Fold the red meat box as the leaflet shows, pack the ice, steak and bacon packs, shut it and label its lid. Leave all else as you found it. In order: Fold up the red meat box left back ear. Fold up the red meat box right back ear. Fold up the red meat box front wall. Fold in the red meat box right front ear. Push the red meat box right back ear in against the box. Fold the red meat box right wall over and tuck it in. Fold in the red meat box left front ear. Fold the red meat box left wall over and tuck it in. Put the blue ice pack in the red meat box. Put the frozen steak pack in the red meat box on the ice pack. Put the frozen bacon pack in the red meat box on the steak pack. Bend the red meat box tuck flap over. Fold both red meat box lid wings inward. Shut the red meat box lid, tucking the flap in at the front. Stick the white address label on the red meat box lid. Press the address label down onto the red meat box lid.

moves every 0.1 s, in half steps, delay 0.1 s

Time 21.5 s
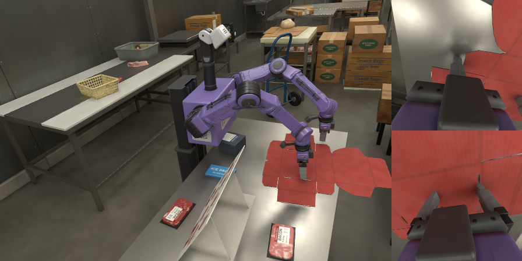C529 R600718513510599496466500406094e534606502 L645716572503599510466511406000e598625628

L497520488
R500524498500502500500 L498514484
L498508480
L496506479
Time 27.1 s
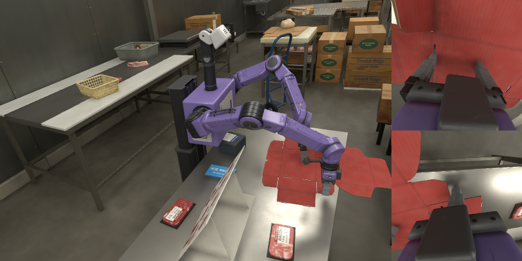C529 R607716469497600491465490407000e536623488 L611718544510599496466500406094e590616613

R505522513
R508514515 L500524502
R510510517
R510506517
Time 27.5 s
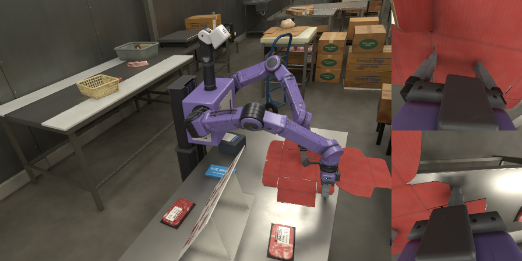C529 R608719471497599490465490407000e537624489 L611718544510599496466500406094e590616613

R508504515
hold
R507498511
R507490509
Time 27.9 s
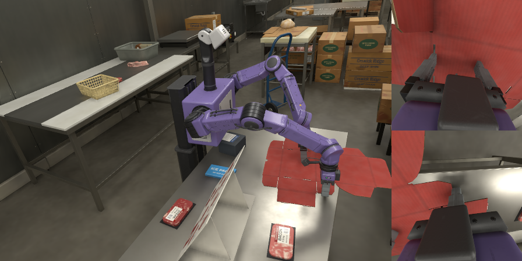C529 R608719472497599489465489407000e538624490 L611718544510599496466500406094e590616613

R507478511506500499500
R509470513512500497500
R510462519523500492500
R512456523529500491500
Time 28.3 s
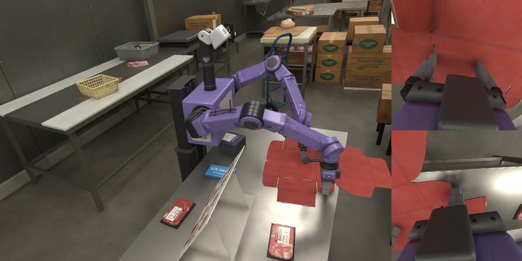C529 R608715473498600493465492406000e536622489 L611718544510599496466500406094e590616613

R515450532533500490500
R518448542531500489500
R522452555525500493500
R527460565
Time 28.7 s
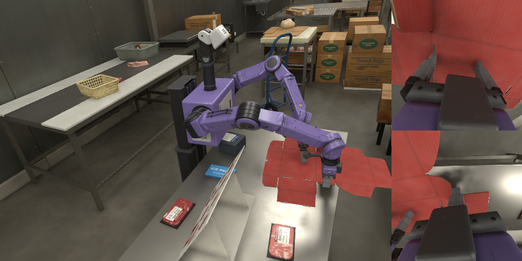C529 R610706477504600508465508407000e532620485 L611718544510599496466500406094e590616613

R530476576502500500500
R533492582492500503500e527488545
R535510586485500506500
R536518580481500506500
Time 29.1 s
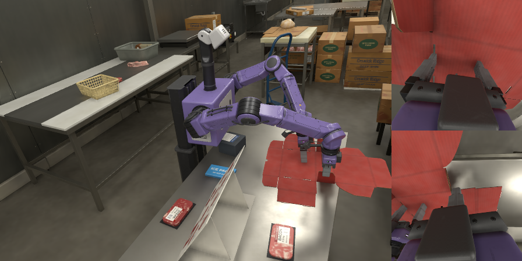C529 R614703489503600506465507406000e535618490 L611718544510599496466500406094e590616613

R532528578485500504500
R528542572492500503500
R524552559
R519558546
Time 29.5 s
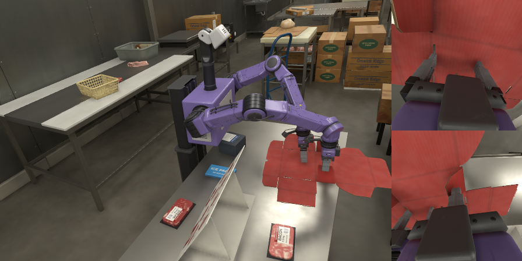C529 R618706499501600500465500406000e540619498 L611718544510599496466500406094e590616613

R515556532
R512552521
R509536511
R506518505
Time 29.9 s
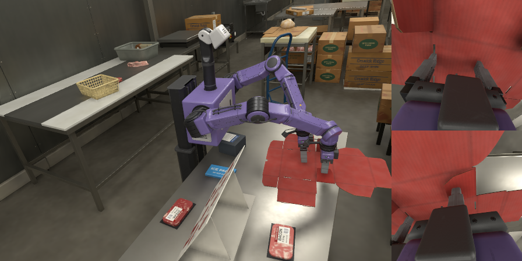C529 R620715504500600500465500406000e544625502 L611718544510599496466500406094e590616613

R501482492
R496452481
R492428465
R487418452
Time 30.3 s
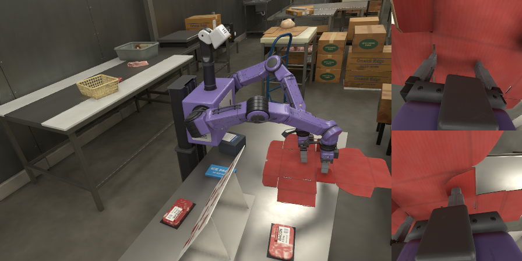C529 R619710503501600500465500406000e543622501 L611718544510599496466500406094e590616613

R486414446e463454468
R484416446e465460468
R488438460
R495466475
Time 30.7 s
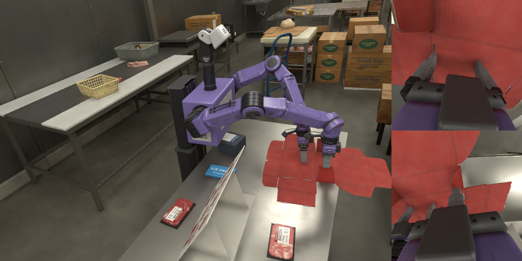C529 R616697495501600500465500406000e537615496 L611718544510599496466500406094e590616613

hold
hold
hold
hold
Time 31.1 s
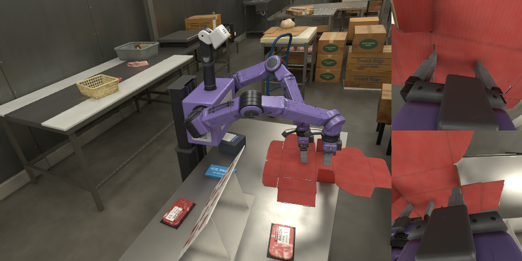C529 R616695494501600500465500406000e537614496 L611718544510599496466500406094e590616613

hold
hold
R506504499
R506506497
hold
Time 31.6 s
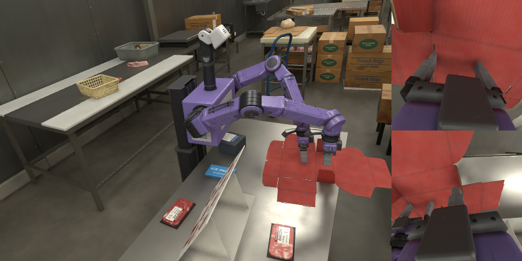C529 R616695494501600500465500406000e537614496 L611718544510599496466500406094e590616613

hold
R506504499
hold
hold
hold
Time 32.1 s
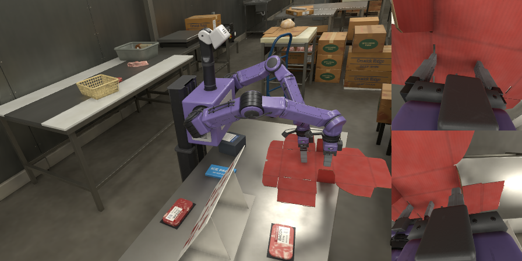C529 R617696493501600500465500406000e537615496 L611718544510599496466500406094e590616613

R465496510500478500500
R425492522500456500500
R389490538500434500500
R376496549502426502500e413432452
R376512563504420504500e421452453
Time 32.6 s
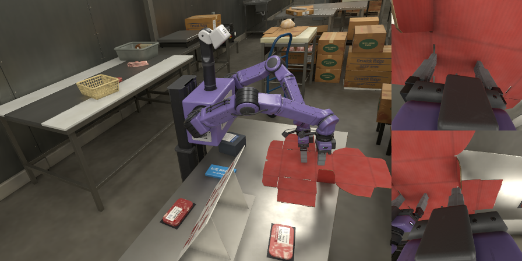C529 R608695496501600500481500402000e531608493 L611718544510599496466500406094e590616613

R379526573506416505500
R384540582507414507500
R386546586507414507500
R388550588507414507500e473502473
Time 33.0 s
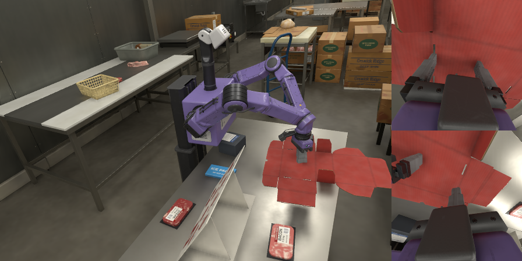C529 R589697507500600501524501403000e519601486 L611718544510599496466500406094e590616613

R388550588507414507500e481508476
R388550586508414505500e488512479
R388550586508414505500e498514486
R390550585508416505500e509516491
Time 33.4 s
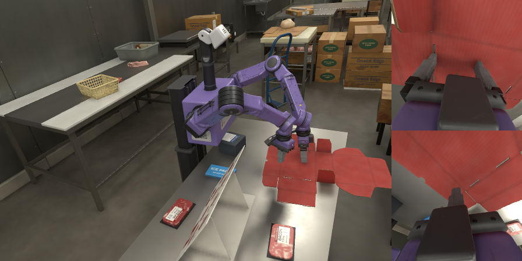C529 R571704521496600503565505424000e516602483 L611718544510599496466500406094e590616613

R399550579507420507500e520518498
R429556559506440505500e532524503
R464558532504462504500e538528506
R493552511502482502500e534528506
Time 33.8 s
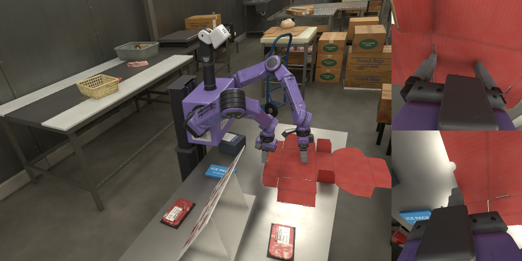C529 R554713534491600504592509461000e520605483 L611718544510599496466500406094e590616613

R508538501
R515524496
R519512494
R523506492
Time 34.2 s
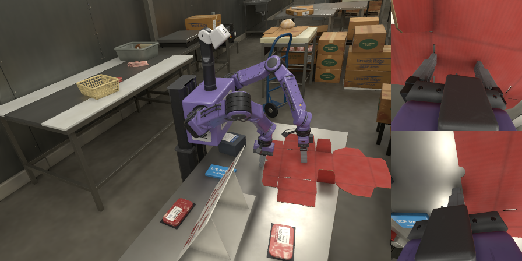C529 R554719535490599504593510466000e523608483 L611718544510599496466500406094e590616613

R527506489
R525506491
hold
R519500494
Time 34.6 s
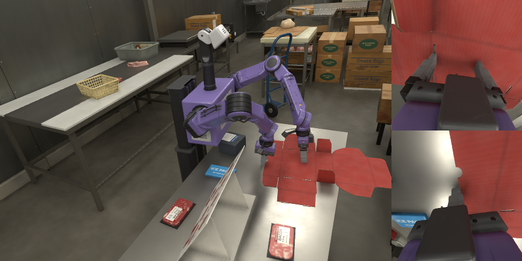C529 R556719534489599504593511466000e523609483 L611718544511599496466500406094e590616613

R519492494
R519484494499500494500
R517474494497502488500
R519466496494502479500
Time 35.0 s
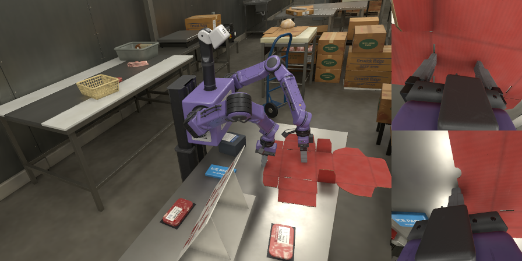C529 R556718534489599504594511466000e522607483 L611718544511599496466500406094e590616613

R525460495491502471500
R531454491491500473500e465456510
R537450490493500475500e463464504
R550446485494500481500 L498524502
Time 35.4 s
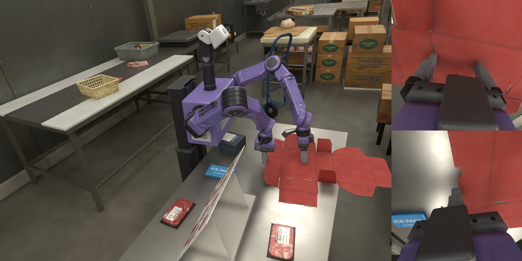C529 R558712533501600499594499466000e517601485 L611718544511599496466500406094e590616613

R561450478496502483500
R572458470
R579472460501502494500
R584492451504502504500
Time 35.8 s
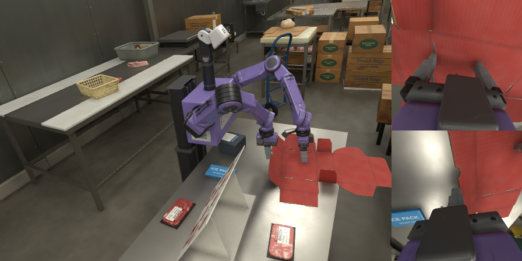C529 R564703531508600497594491466000e513599484 L611718544511599496466500406094e590616612

R586512445505502513500
R585532441504502515500e544556483
R579552440504502515500
R571548457503502508500
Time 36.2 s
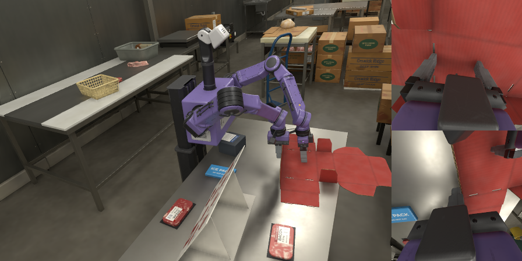C529 R577704523503600499594497466000e519606481 L611718544511599496466500406093e590616613

R560552468
R547552477
R534550482
R524538486
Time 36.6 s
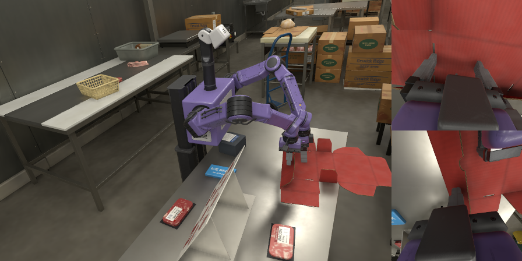C529 R584709520500600501594500466000e524611481 L611718544511599496466500406093e590616613

hold
hold
hold
R511524489
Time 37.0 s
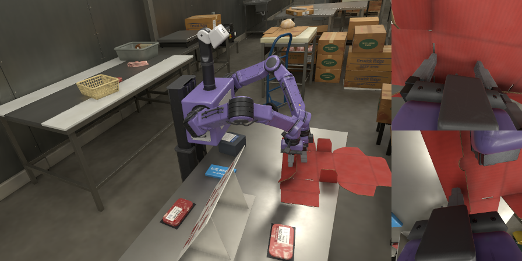C529 R586711519500600501594500466000e526613482 L611718544511599496466500406093e590616612

hold
hold
hold
hold
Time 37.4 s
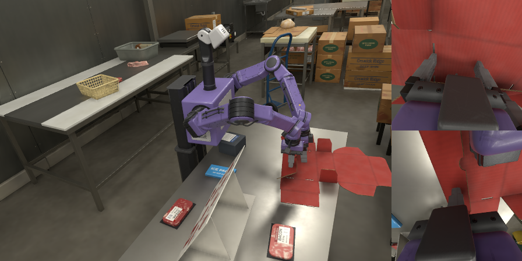C529 R586712519500600501594500466000e526613482 L611718544511599496466500406093e590616613

hold
hold
hold
hold
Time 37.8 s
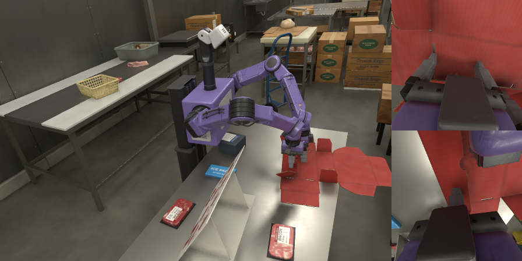C529 R586713519500600501594500466000e526613482 L611718544511599496466500406093e590616613

hold
hold
hold
hold
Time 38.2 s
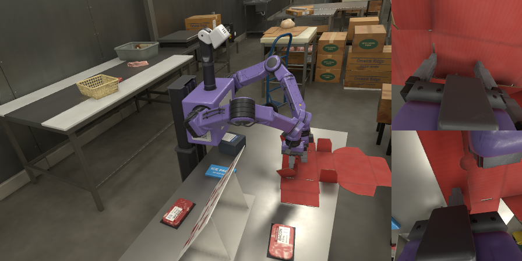C529 R587713519500600501594500466000e526613482 L611718544511599496466500406093e590616613

hold
hold
hold
hold
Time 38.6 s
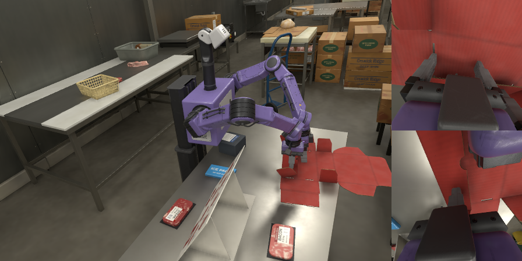C529 R587713519500600501594500466000e526613482 L611718544511599496466500406093e590616613

Re506480523
Re511458549
Re514440574
Re517436588
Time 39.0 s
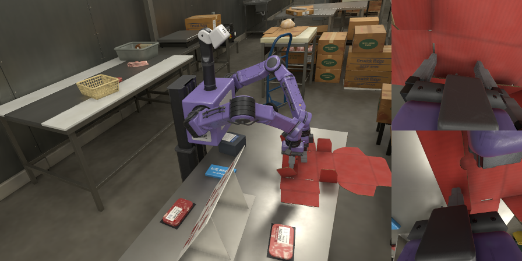C529 R587713519500600501594500466000e527609487 L611718544511599496466500406093e590616613

Re516442594
Re516452590
hold
hold
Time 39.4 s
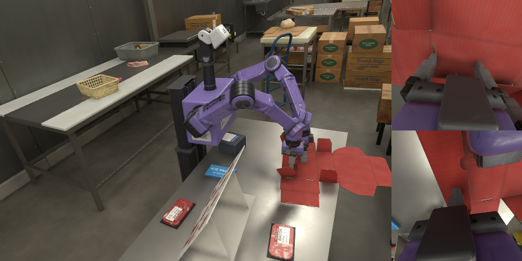C529 R587713519500600501594500466000e529602497 L611718544511599496466500406093e590616613

hold
hold
hold
R499488494498498502500
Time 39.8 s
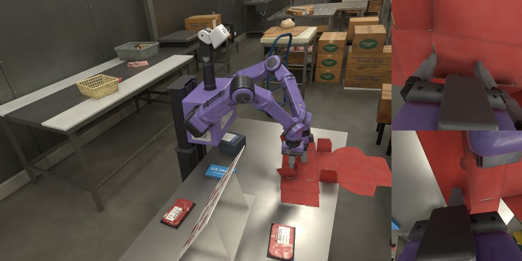C529 R587713519501600501594500466000e529600501 L611718544511599496466500406093e590616613

R492468497500494502500
R475452503
R457446511500496500500
R436454519
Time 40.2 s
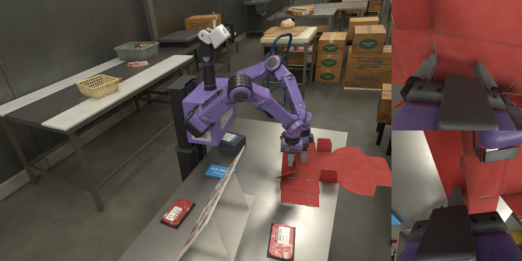C529 R583707519500600501595500468000e525596501 L611718544510599496466500406093e590616613

R421470522
R414490515
R413508501
R418524475
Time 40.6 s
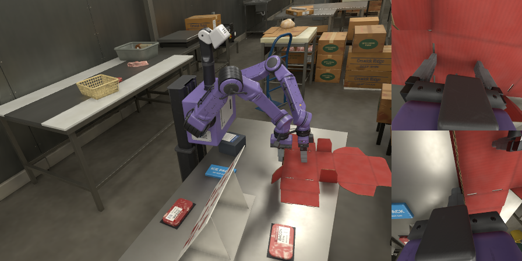C529 R571704522501600500595499468000e516589502 L611718544510599496466500406093e590616613

R423536449
R429544432
R434548424
R458550425
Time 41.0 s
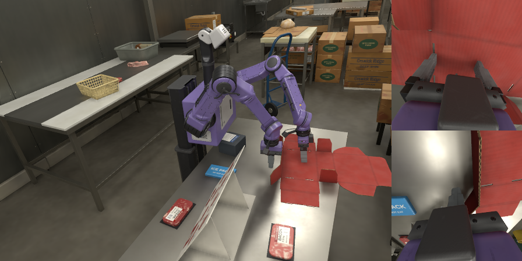C529 R559710514500600500595500468000e511588498 L611718544510599496466500406093e590616613

R484548430500500500500
R510538431498500496500
R530524431495500489500
R548510433494500479500
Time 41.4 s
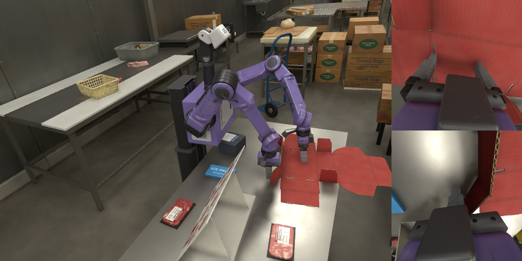C529 R557716503502600500595498469000e512591493 L611718544510599496466500406093e590616613

R561504436493500471500
R572500448503500472500
R583496459512500479500
R589494479523498494500
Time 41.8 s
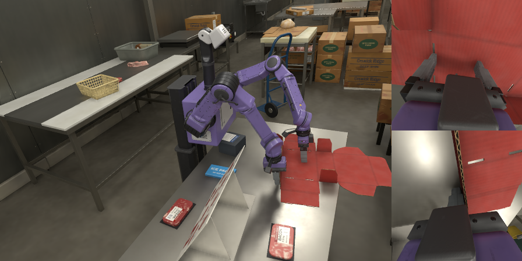C529 R567716495516599500594485469000e511593489 L611718544510599496466500406093e590616613

R591492496523498507500
R587494517514498518500
R578494539504500523500
R566498559491500523500
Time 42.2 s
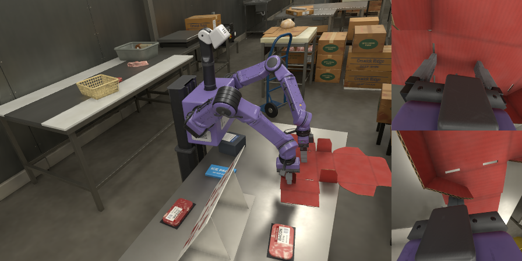C529 R580715495510599509595493468000e515602482 L611718544510599496466500406093e590616613

R552502574486500521500
R535506582484500514500
R519508585
R499508578494500503500
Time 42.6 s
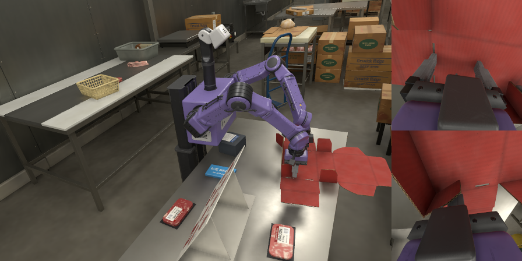C529 R586715507501600502595500469000e527602494 L611718544510599496466500406093e590616613

R486508571
R476506558
R475506546
R481504528
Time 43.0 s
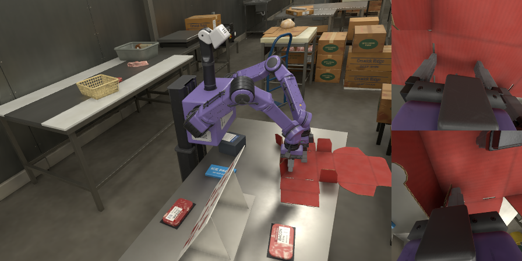C529 R584715517500600500595500469000e529600500 L611718544510599496466500406093e590616613

R493504511
R514502483
R531500459
R536498429
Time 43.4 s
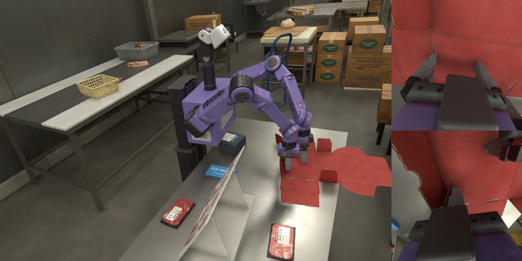C529 R584715517501600500595500469000e529600501 L611718544510599496466500406093e590616613

R528496412502500500500
R509496402508500497500
R489496402515500494500
R468494408519500488500
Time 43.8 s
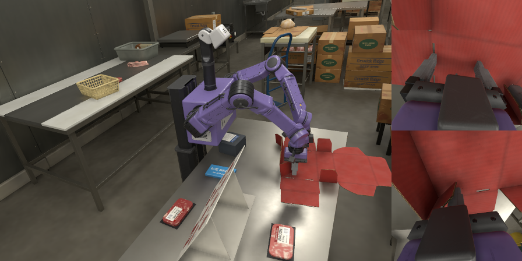C529 R586714504502600504595500469000e525603491 L611718544510599496466500406093e590616613

R457490419518500486500
R462492444513500487500
hold
hold
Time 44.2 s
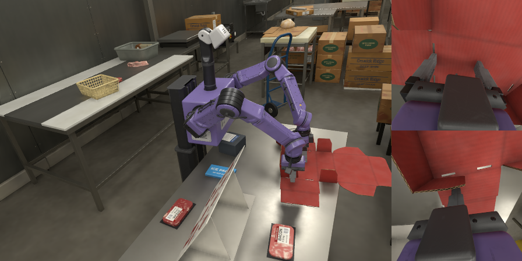C529 R580713494509599512595495469000e513603480 L611718544510599496466500406093e590616613

hold
hold
R546496485496500502500 L502508500500498500500
R587490473492502503500 L504494498500496500500
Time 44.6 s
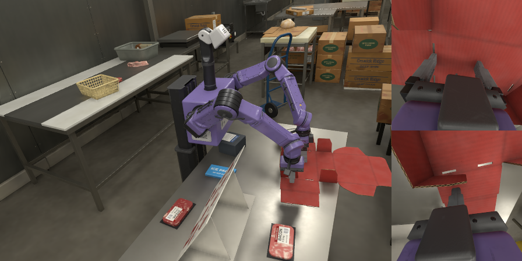C529 R580713493509599512595495469000e513603479 L611718544510599496466500406093e590616613

R625484461490502503500 L503482490
R639482461487500505500 L501472476500494500500
R639480461488500503500 L493472457e490502477
R639480461486500502500 L482482444
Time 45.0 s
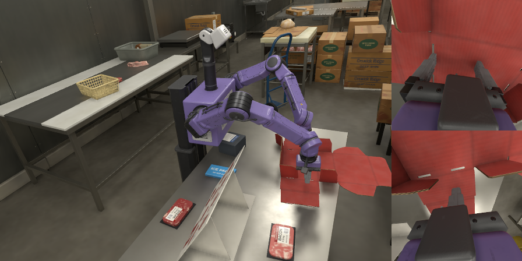C529 R597711487507600507595496468000e522608483 L611716542510599497468500405094e589615612

R638482467488500501500 L482504446
R637486477490500501500 L487522456
R629490498492500501500 L493530473
R614496521 L498528486
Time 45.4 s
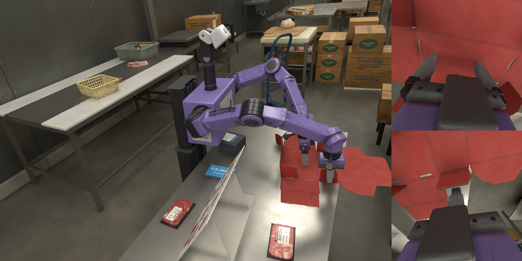C529 R621707482505600500595496469000e540625493 L609717534510599497469500405094e587618605

R581506535 L496526496
R546516539 L500524500
R515514528 L500524500
R498506516498500498500
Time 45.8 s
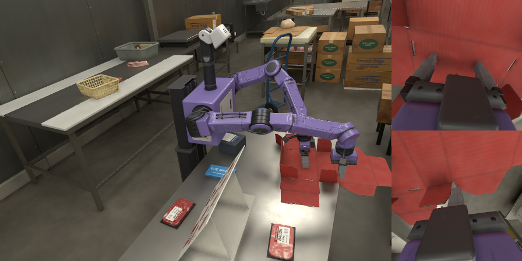C529 R630708487505600499595495469000e547638502 L609718533511599496469500405094e587619604

R491492507498500496500
R485482504499500494500
R481474504499500494500
R475470505499500492500
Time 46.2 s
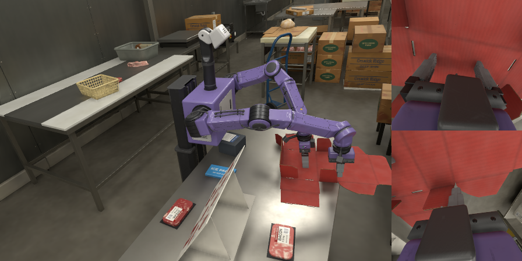C529 R629707489507600498595492469000e546632500 L609718533510599497469500405094e587619604

R469466509497500492500
R460464512497500490500e452414477
R450464515497500490500e446414478
R442468516497500490500
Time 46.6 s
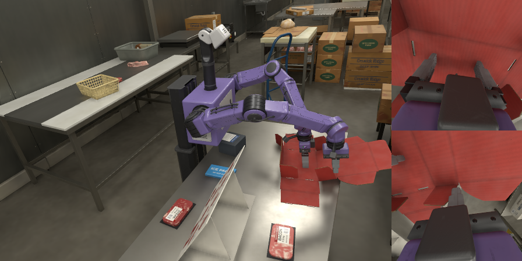C529 R623701491514599496594485469000e538616496 L609718533510599497469500405094e587620604

R438474517495500487500
R434484519496500485500
R433494521494500483500
R432502519494500481500
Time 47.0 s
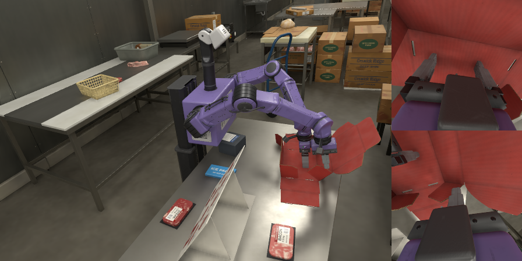C529 R614697494523597493592476470000e528603495 L609718533510599497469500405094e587620604

R438510519494500481500
R444516516494500481500
R452520513496500485500
R463520510497500488500 L500520500
